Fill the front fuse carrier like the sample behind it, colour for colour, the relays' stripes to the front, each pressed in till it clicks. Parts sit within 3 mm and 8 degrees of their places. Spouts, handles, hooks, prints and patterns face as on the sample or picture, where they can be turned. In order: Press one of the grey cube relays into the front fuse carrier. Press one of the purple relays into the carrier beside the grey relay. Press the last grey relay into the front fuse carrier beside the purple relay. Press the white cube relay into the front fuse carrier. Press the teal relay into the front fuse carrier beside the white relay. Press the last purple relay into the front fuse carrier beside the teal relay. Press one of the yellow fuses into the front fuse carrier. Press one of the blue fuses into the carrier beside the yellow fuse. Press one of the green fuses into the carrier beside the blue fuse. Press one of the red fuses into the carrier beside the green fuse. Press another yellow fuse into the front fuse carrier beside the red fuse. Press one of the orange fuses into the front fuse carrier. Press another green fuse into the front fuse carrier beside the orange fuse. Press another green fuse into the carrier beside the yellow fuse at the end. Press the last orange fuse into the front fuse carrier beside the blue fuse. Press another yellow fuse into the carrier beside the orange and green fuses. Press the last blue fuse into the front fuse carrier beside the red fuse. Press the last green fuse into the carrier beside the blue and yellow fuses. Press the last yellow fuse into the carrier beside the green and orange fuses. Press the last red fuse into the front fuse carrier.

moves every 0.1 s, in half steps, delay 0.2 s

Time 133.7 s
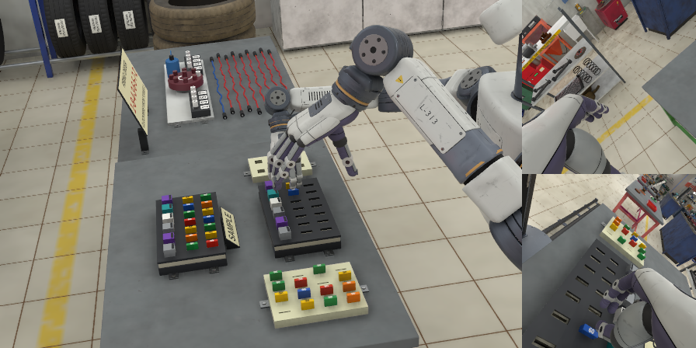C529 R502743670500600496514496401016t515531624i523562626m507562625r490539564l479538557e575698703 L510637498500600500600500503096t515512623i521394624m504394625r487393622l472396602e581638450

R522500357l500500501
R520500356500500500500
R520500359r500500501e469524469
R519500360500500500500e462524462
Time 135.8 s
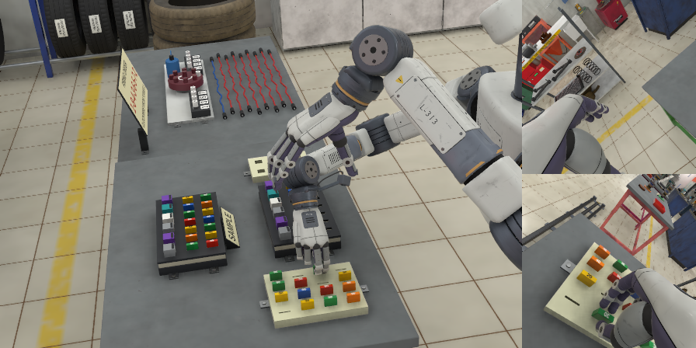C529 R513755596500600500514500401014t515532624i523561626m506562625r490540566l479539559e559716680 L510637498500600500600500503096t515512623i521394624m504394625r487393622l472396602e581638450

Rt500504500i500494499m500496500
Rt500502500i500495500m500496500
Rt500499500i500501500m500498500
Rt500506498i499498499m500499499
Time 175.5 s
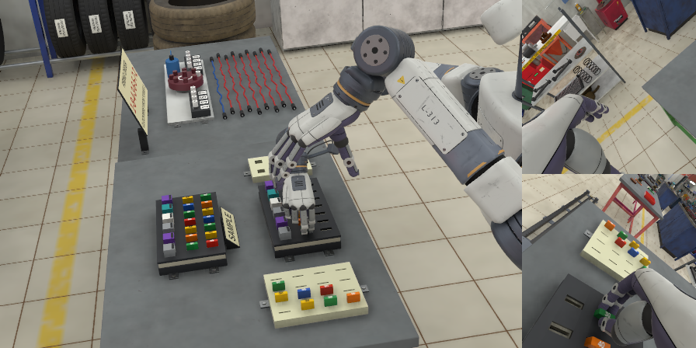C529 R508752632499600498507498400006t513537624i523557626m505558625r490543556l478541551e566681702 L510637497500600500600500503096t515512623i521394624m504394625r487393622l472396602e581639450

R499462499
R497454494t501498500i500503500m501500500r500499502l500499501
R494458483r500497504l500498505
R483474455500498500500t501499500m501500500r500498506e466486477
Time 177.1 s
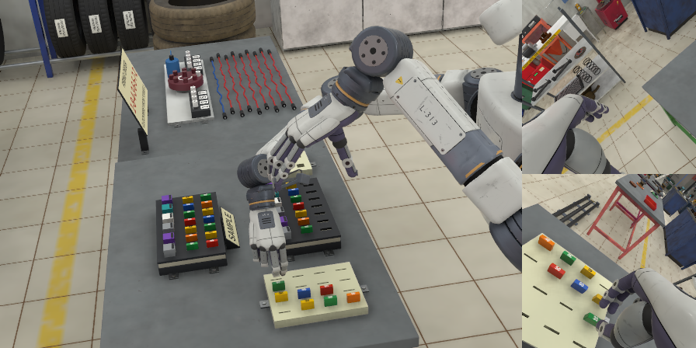C529 R489747582501600500514500401015t515532624i524562626m507562625r490540566l479539560e536683664 L510637497500600500600500503096t515512623i521394624m504394625r487393622l472396602e581638450

R500538500
R500518500
hold
R501500501
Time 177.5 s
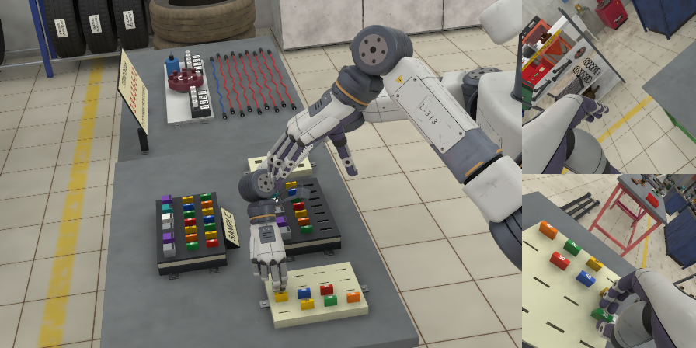C529 R489755582500600500514500401015t515532624i524562626m507562625r490540566l479539560e536687663 L510637497500600500600500503096t515512623i521394624m504394625r487393622l472396602e581638450

hold
hold
Rt500504501i500494500m500496501
hold
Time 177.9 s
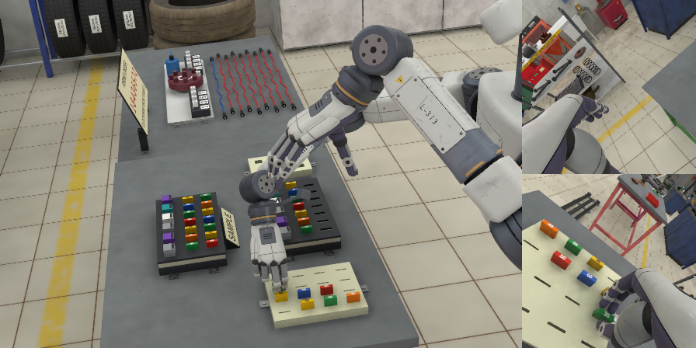C529 R489755582500600500514500401015t515532624i524562626m507562625r490540566l479539560e536687663 L510637498500600500600500503096t515512623i521394624m504394625r487393622l472396602e581638450

Rt500505500i500493499m500495500
Rt500506499i500493499m500494499
Rt500502500i500499500m500496500
Rt501508498i499497499m499497499r500500499
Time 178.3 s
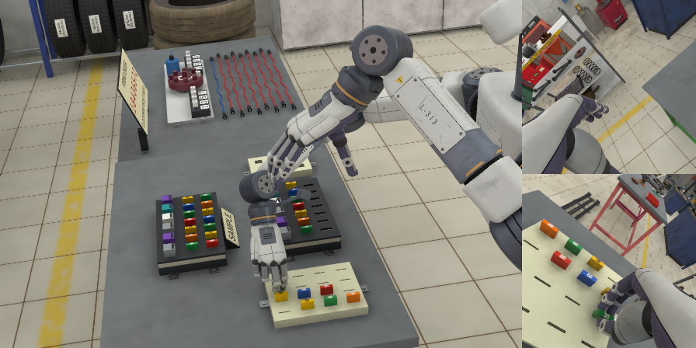C529 R489755582500600500514500401006t515535625i524556626m507557626r490540566l479539560e536687663 L510637498500600500600500503096t515512623i521394624m504394625r487393622l472396602e581638450

Rt501514495i498495498m499496497r500500497l500500497
Rt502519493i498492497m499493496l501500497
R500490500t502517494r500500497
R500470500i498491496r500500497l501501498e497476506
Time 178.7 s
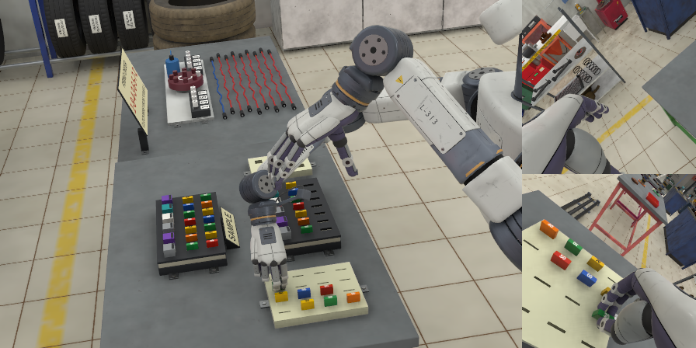C529 R489755582500600500514500401004t515537624i524556626m506557625r490540563l479539557e536687663 L510637498500600500600500503096t515512623i521394624m504394625r487393622l472396602e581638450

R500446503t501515494l501500498
R500430508r500500497l500500498
R506430528r500500497l500500498
R513444558
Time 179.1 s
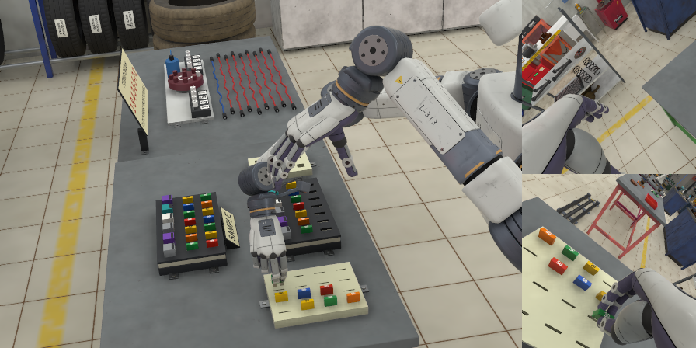C529 R489746583500600500514500401004t515537624i524555625m506557625r491540560l479539555e536682665 L510637497500600500600500503096t515512623i521394624m504394625r487393622l472396602e581639450

R519468593i498492497r499501498l500501498e536476577
R525486619e552488589
R528496633e560492592
R529500637r500501499l500501499e569498589
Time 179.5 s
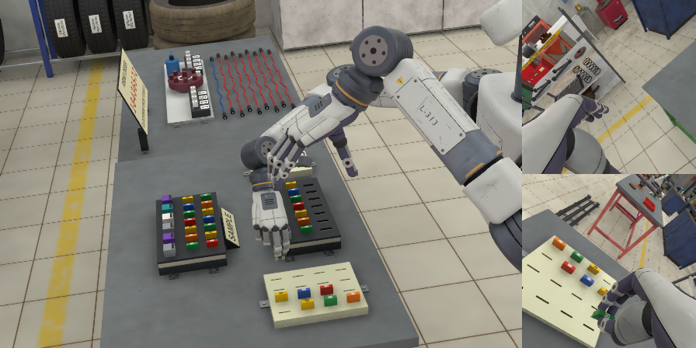C529 R493738602500600500514500401004t515537624i523556625m506557625r490541558l479541552e542677679 L510637498500600500600500503096t515512623i521394624m504394625r487393622l472396602e581639450

R529502634499500499500e573502582
R529500634e573498574
R529502634r500501499e573498565
R531500636e572494558
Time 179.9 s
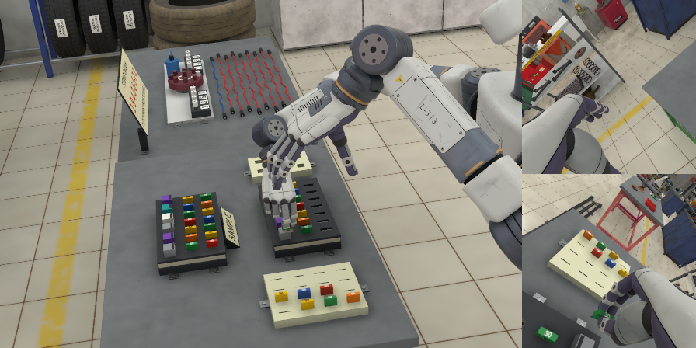C529 R499739629500600499514499401004t515537624i523556625m506557625r490542557l478541552e556677695 L510637498500600500600500503096t515512623i521394624m504394625r487393622l472396602e581638450

R529500634500500500500e571492551
R528500633e565494543
R528500636e565496537
R529500634e555496530
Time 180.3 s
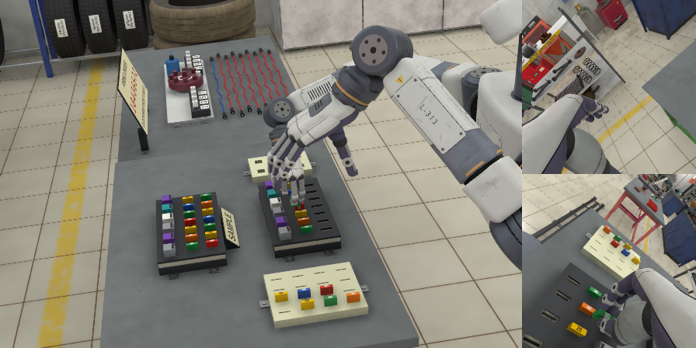C529 R504739652499600499513499401004t515537624i523556625m506557625r490542556l478541551e570676706 L510637498500600500600500503096t515512623i521394624m504394625r487393622l472396602e581639450

R528500633e549492524
R526502629499500499500
R522502610
R518510581
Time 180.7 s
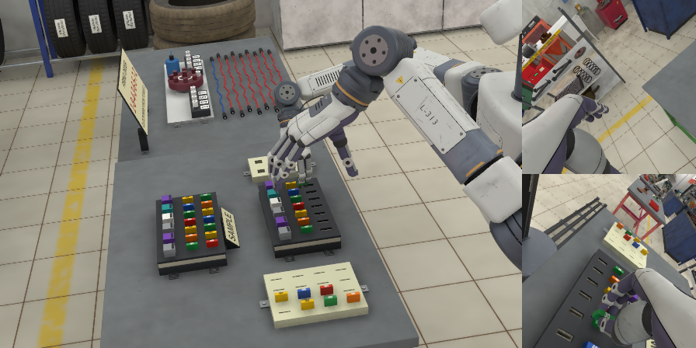C529 R510739681500600498513498401004t515537624i523556625m506557625r490542556l478541551e581675711 L510637498500600500600500503096t515512623i521394624m504394625r487393622l472396602e581638450

R511522548
R506536523
R500542506
R500538500
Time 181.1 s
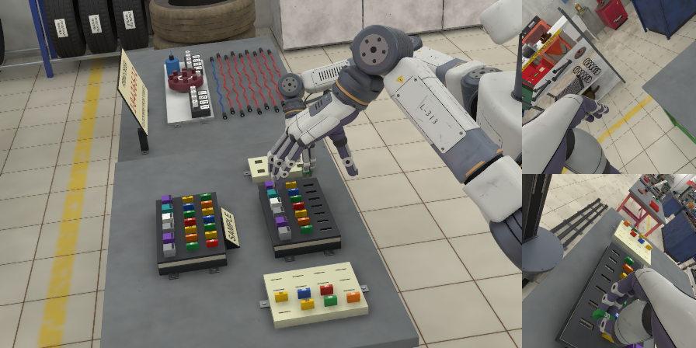C529 R512742690500600497513498401004t515537624i523556625m506557625r490542556l478541551e583676712 L510637498500600500600500503096t515512623i521394624m504394625r487393622l472396602e581638450

R500524500
R500512500
hold
hold
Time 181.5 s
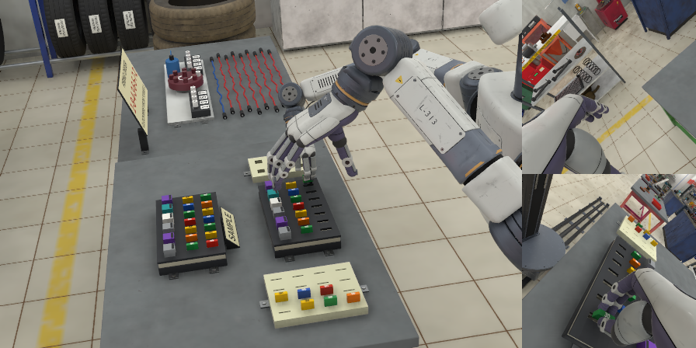C529 R512748690500600498513498401004t515537624i523556625m506557625r490542556l478541551e582678711 L510637498500600500600500503096t515512623i521394624m504394625r487393622l472396602e581638450

hold
R501500499500504500500
R501500499500508500500
R503502500500508500500
R501504501
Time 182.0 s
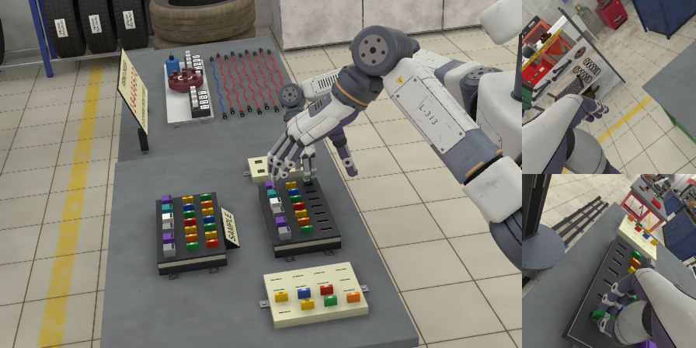C529 R512748690500600498511498401004t515537624i523556625m506557625r490542556l478541551e582678711 L510637498500600500600500503096t515512623i521394624m504394625r487393622l472396602e581638450

R500506500
R500506500
R500508500
R500508500
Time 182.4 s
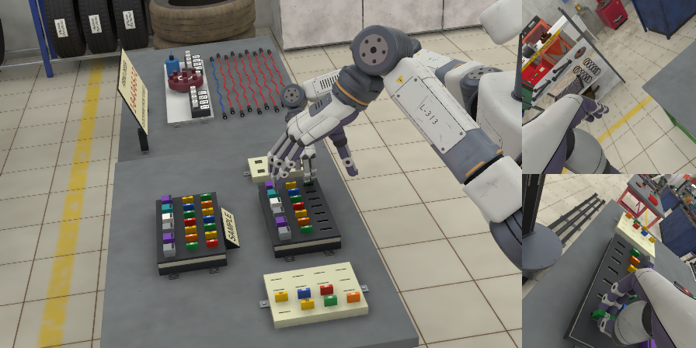C529 R512749690500600498509498400004t515537624i523556625m506557625r490542556l478541551e583678712 L510637498500600500600500503096t515512623i521394624m504394625r487393622l472396602e581638450

R500506500
Rt502515495m499492496r500501499
hold
hold
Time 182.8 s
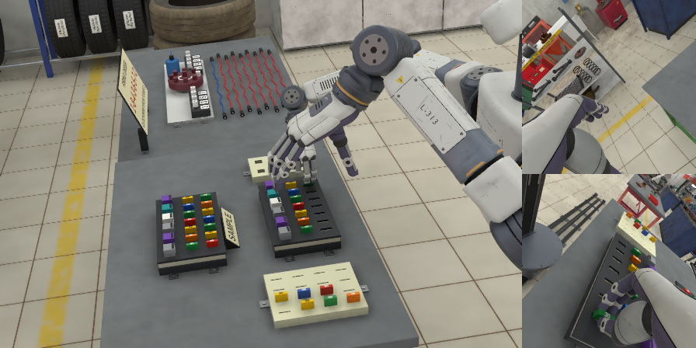C529 R512750690500600498509498400004t514537624i523556625m506556625r490543556l478541551e583678712 L510637497500600500600500503096t515512623i521394624m504394625r487393622l472396602e581638450

R500512503t504525490i498487495m500487493r500500501
R500522503t506537481i496481491m499481489
R500528503t506538479i495480490
R503530503t505538479r499500500
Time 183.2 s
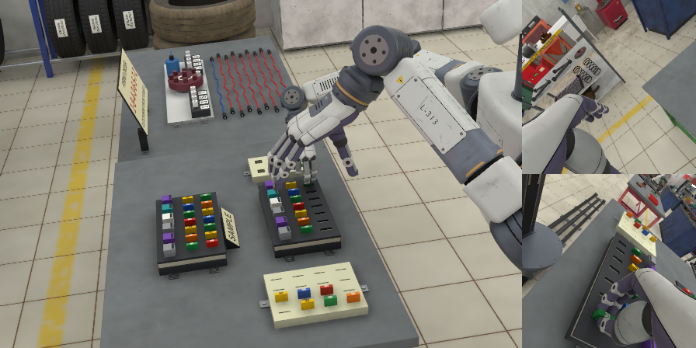C529 R512751690500600498509498400002t515537624i526554625m507556625r490543557l478541551e582679711 L510637497500600500600500503096t515512623i521394624m504394625r487393622l472396602e581638450

R501526504
R504522504t505539478i493482492r500500499
hold
Ri495480491
